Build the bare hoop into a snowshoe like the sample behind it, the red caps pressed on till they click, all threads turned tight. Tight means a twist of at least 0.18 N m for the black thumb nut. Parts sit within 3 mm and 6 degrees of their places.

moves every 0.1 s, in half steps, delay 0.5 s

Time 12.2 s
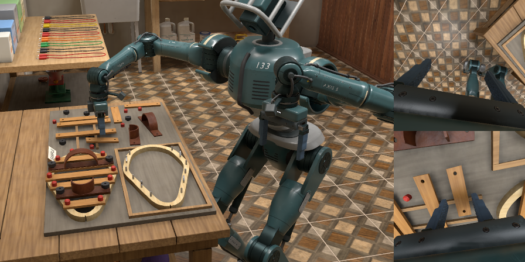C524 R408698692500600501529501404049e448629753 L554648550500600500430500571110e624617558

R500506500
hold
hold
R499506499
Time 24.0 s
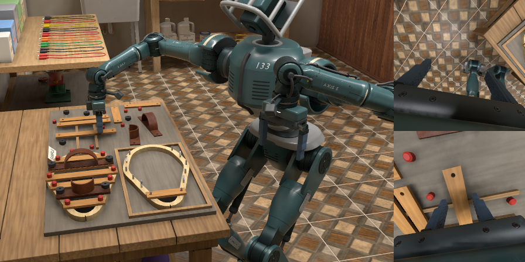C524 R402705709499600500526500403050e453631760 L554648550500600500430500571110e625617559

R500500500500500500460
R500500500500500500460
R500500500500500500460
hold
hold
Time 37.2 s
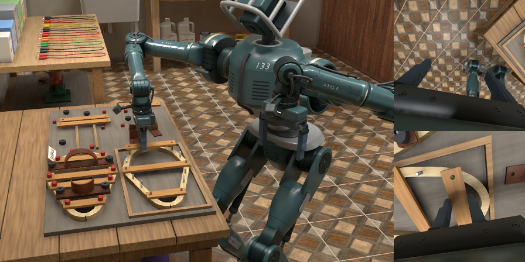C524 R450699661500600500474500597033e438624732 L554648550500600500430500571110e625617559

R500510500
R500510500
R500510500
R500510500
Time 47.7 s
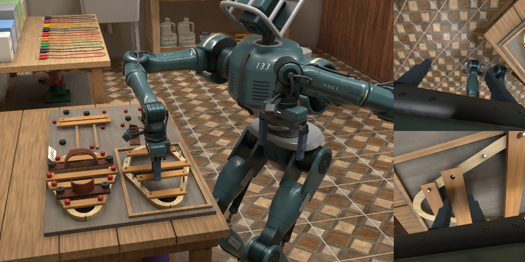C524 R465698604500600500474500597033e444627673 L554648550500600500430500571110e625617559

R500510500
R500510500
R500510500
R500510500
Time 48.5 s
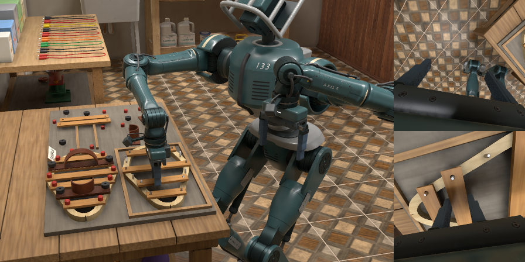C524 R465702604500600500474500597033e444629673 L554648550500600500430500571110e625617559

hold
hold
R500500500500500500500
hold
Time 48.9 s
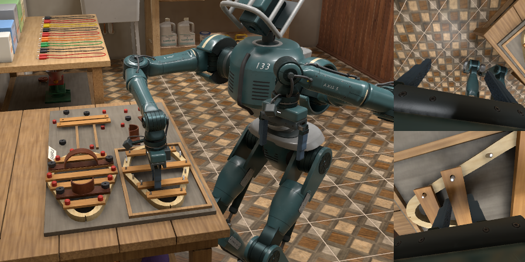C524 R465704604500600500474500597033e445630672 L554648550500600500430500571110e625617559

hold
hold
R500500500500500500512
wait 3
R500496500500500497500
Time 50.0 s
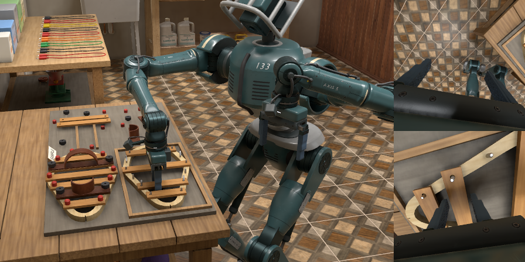C524 R465704604499600500475500597045e445630672 L554648550500600500430500571110e625617559

R471462590500464500500
R463480611501454501500
R462494617501450501500
R462498620500446500500
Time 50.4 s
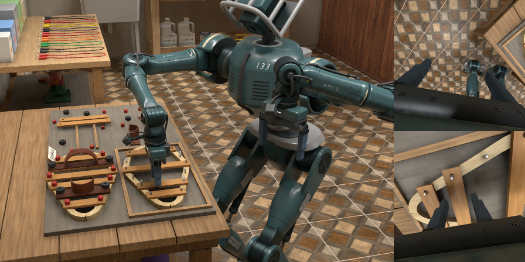C524 R464698607500600500470500595055e443627676 L554648550500600500430500571110e625617559

R461500621500442500500e494496629
R462500620501442501500
R461500621501440501500
R461502621503440500500
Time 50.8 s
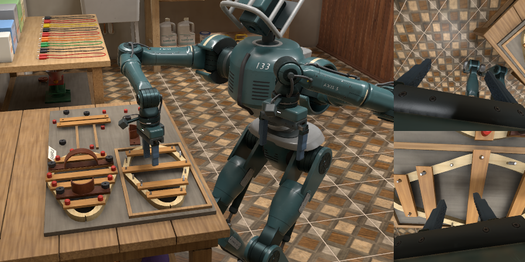C524 R458692629500600500442500581056e436624699 L554648550500600500430500571110e625617559

R461502621503440500500
R461500621501442501500
R463500621501448501500
R464502618501452501500
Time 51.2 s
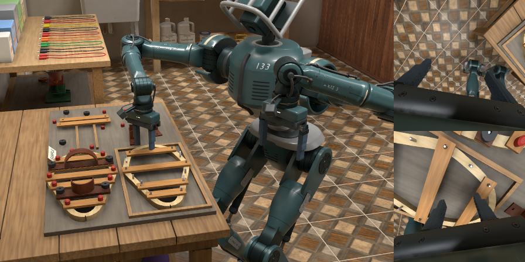C524 R450692655500600499413500549056e437624728 L554648550500600500430500571110e625617559

R467506607503458500500
R472510589503468500500
R480516558501480501500
R488516532501490501500
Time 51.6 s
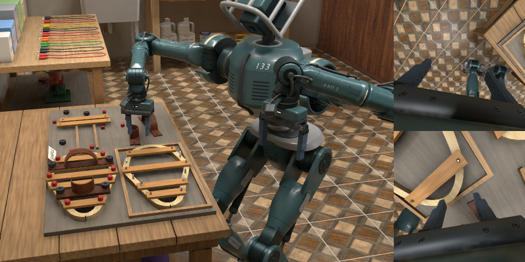C524 R443692682500600499400500509056e450629756 L554648550500600500430500571110e625617559

R496510514
hold
hold
R499514499
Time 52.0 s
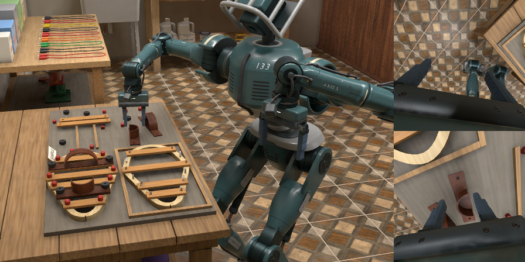C524 R438694700500600499401500484056e463633770 L554648550500600500430500571110e625617559

R499528499
R500544500
R500552500
R500548500
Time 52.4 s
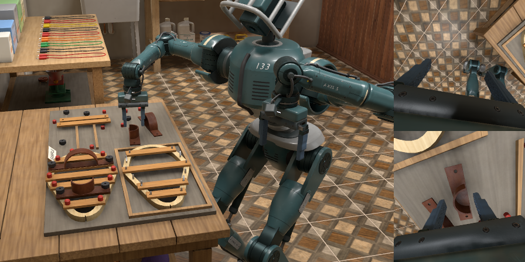C524 R437696702500600500401500483056e464633771 L554648550500600500430500571110e625617559

R500534500
R500518500
hold
hold
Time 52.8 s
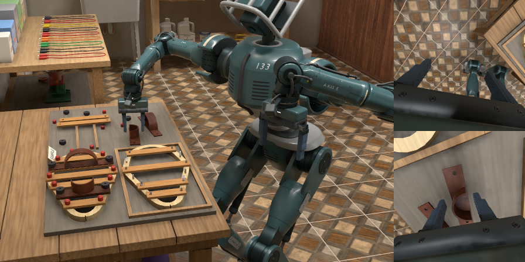C524 R437704702500600500401500483056e463632770 L554648550500600500430500571110e625617559

R500500500500500500479
hold
hold
hold
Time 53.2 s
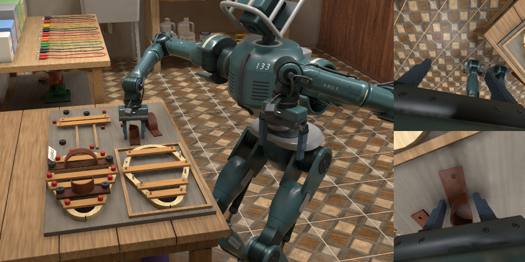C524 R437709702499600500401500483056e462632769 L554648550500600500430500571110e625617559

R500500500500500500494
hold
hold
R500500500500500500507
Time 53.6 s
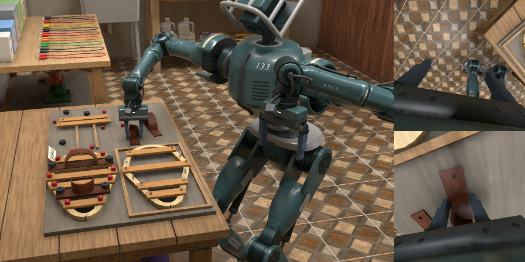C524 R437709702500600500401500483038e462632769 L554648550500600500430500571110e625617559

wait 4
R500482500
R502462496500502500500
R507440478500512500500
R514428455499524499500
R524440422499534499500
R533460393500544500500
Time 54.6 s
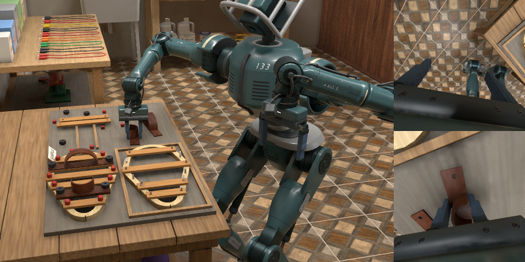C524 R437709702500600500401500483037e462632769 L554648550500600500430500571110e625617559

R538482377501550499500e417472392 Le500500500
R538494377499554499500e426466378
R538498377497558500500
R542502376499560499500
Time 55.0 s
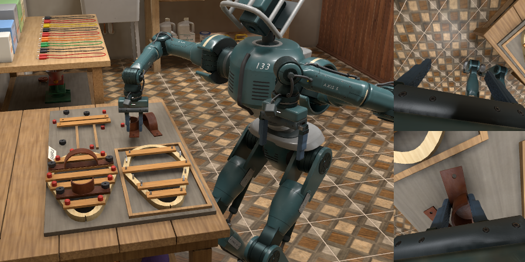C524 R439696695500600500400500495037e457631765 L554648550500600500430500571110e625617559

R540502376499560499500
R540500376499560499500
R541500375499558499500e492492365
R541500375499558499500e505492367
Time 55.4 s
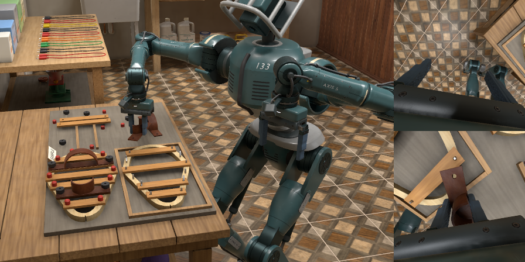C524 R446692669500600500406500533037e441625739 L554648550500600500430500571110e625617559

R538500377499554501500e517496372
R538502377499550501500e527502377
R537506389499544499500e533508390
R531510405499534499500e535510410
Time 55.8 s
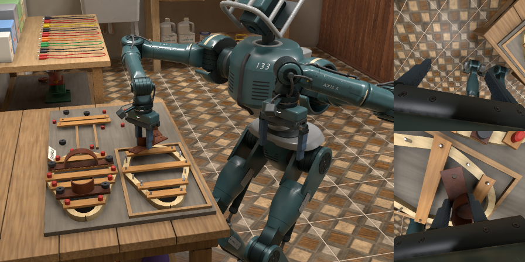C524 R454692643500600501429500570037e435623709 L554648550500600500430500571110e625617559

R521514433500522500500
R512518460500512500500
R504512483
R499504496
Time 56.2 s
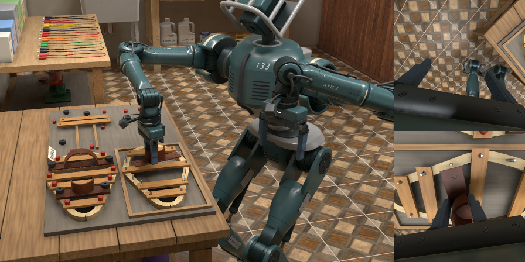C524 R462692616500600501461499592037e440623682 L554648550500600500430500571110e625617559

hold
hold
hold
hold
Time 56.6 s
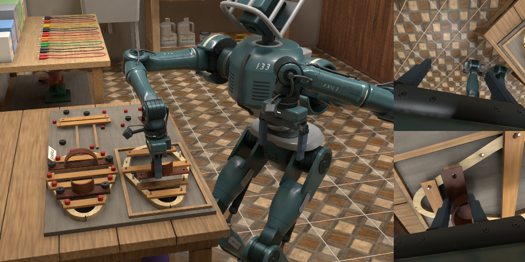C524 R466696603500600501475499597037e445625672 L554648550500600500430500571110e625617559

R499504501
R497508500
R499512499
R501512499
R501510501
R500510500
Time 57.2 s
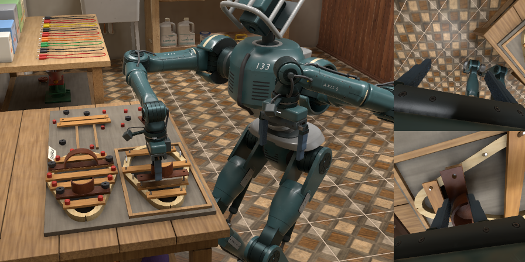C524 R466696603500600500474500597037e445626673 L554648550500600500430500571110e625617559

R500512500
R500510500
R500510500
R500510500
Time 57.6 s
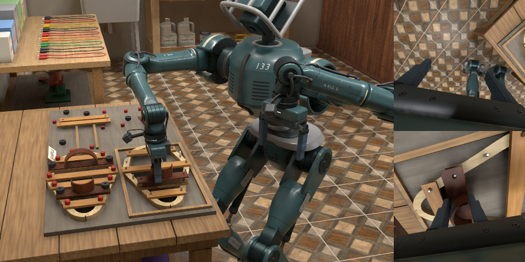C524 R465698603500600500474500597037e445627672 L554648550500600500430500571110e625617559

R500510500
R500510500
R500508500
hold
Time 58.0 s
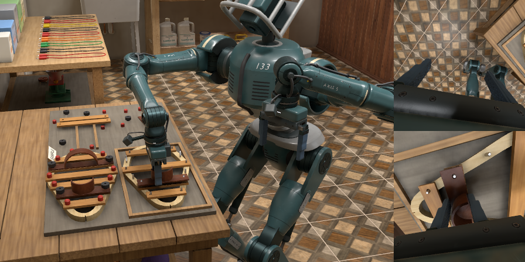C524 R466700603500600500474500597037e445628672 L554648550500600500430500571110e625617559

R500500500
hold
hold
hold
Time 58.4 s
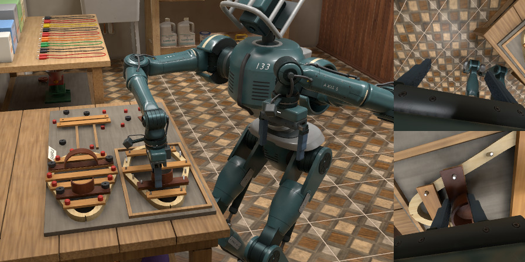C524 R466702603500600501474500597037e445629672 L554648550500600500430500571110e625617559

hold
hold
R500500500500500500515
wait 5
R500490500
R500474500
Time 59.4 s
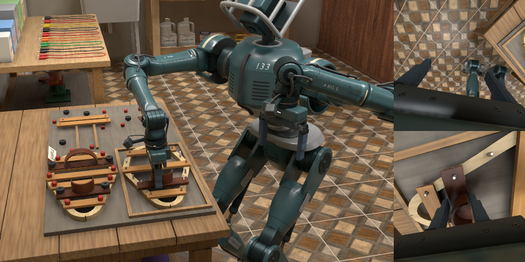C524 R466702603500600500474500597050e445629672 L554648550500600500430500571110e625617559

R493454507
R480438520
R459444544500498500481
R434466573
R416488592500500500500
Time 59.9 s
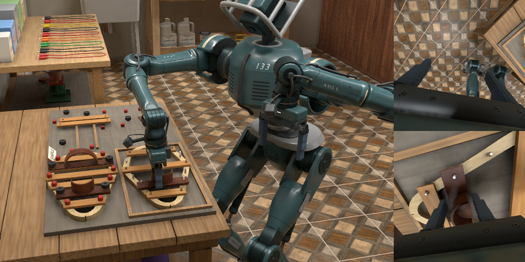C524 R466700603500600501474500597052e445628672 L554648550500600500430500571110e625617559

R411498596
R412500597
R412500597e488500604
R412500597501500501500e497496599
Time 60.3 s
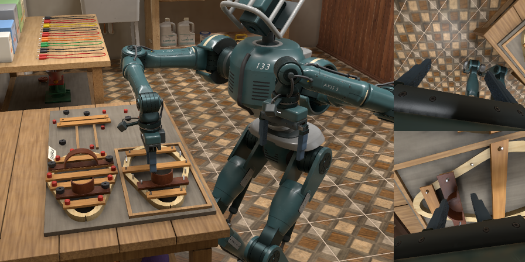C524 R457689613500600500474500596037e440622684 L554648550500600500430500571110e625617559

R414500596
R412502597
R409500600
R412502597
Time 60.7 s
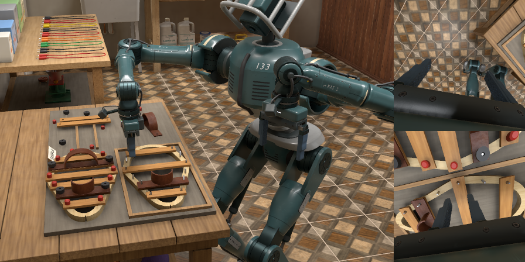C524 R439689634501600500474500597033e435623708 L554648550500600500430500571110e625617559

R412506597
R417516590
R427528581e512506535
R449536557
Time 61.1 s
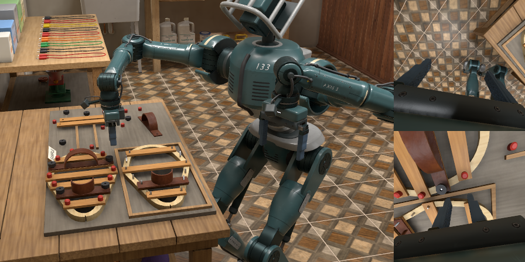C524 R420689656501600500474500596033e437624727 L554648550500600500430500571110e624617559

R471538531500500503500
R489532512
hold
hold
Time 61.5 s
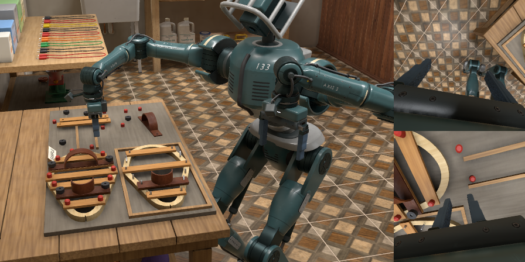C524 R403693675501600500474500596033e440627738 L554648550500600500430500571110e624617559

hold
hold
R500510500500498500500
R500522500
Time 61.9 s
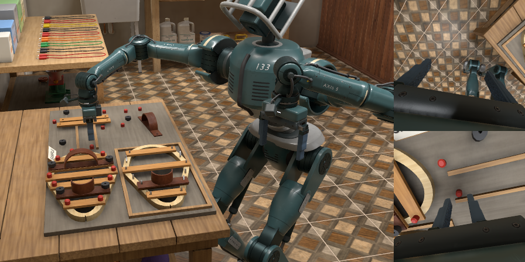C524 R399699680500600500474500596033e441628740 L554648550500600500430500571110e624617559

R499534501
R499540501
R500536500
R500526500
R501514501
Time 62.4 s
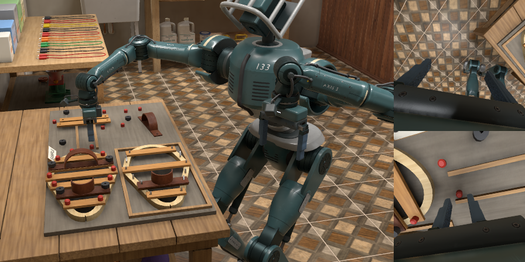C524 R400701680500600500473500596033e441629739 L554648550500600500430500571110e624617559

hold
hold
R500498500500500500468
hold
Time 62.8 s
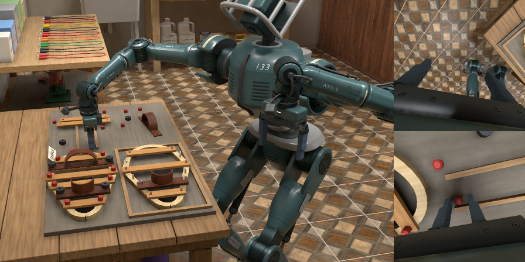C524 R399708680500600500473500596033e440631738 L554648550500600500430500571110e624617559

hold
hold
hold
hold
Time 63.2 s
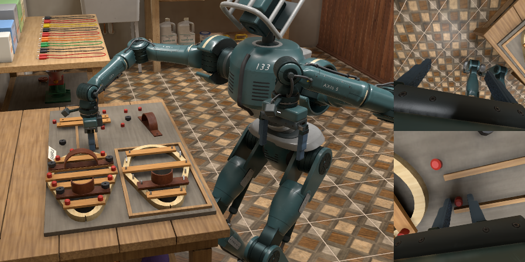C524 R399708680500600500473500596028e440631738 L554648550500600500430500571110e624617559

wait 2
R500484500
R500466497
R509444484
R525434465
R545444436
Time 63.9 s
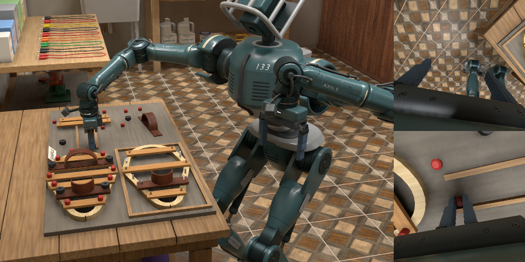C524 R399708680500600500473500596015e440631738 L554648550500600500430500571110e624617559

R562462413e486478454
R569482400
R571494399
R574502396500498497500
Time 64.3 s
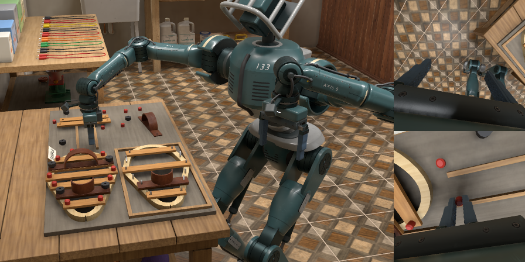C524 R401699677500600500473500596015e440628738 L554648550500600500430500571110e624617559

R574500396
R572500398
R572500398e501494408
R571502399e508490404
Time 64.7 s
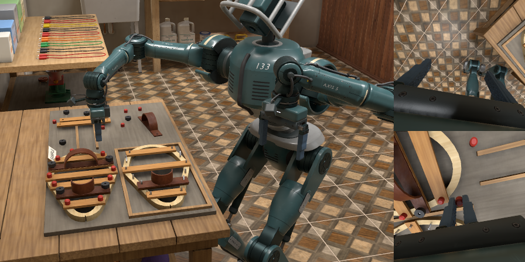C524 R414692659499600500473499596015e437625726 L554648550500600500430500571110e625617559

R574500399
R572500401499500499500
R572500398
R571502399
